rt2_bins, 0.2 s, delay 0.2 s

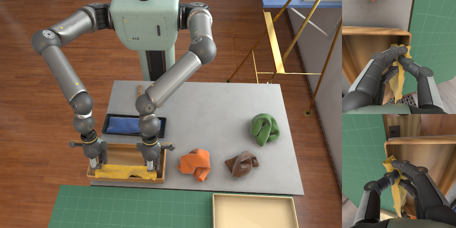R 717 -165 871, 31 4 -95, -95 0 -31, 0, tips 0 -7 143, 23 -6 143, 0 10 149, -23 -2 144. L 721 58 873, 32 -2 -95, 95 0 32, 0, tips 0 7 144, 23 8 142, 0 -10 148, -23 5 144. Base. Camera 1097 191 1870, -54 -6 -84, -5 100 -4

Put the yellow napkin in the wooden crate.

0 122 129 120 127 137 128 255 128 128 128 128 128 128 128 128 128 128 128 128 122 128 120 130 137 128 255 128 128 128 128 128 128 128 128 128 128 128 128 128 128 128
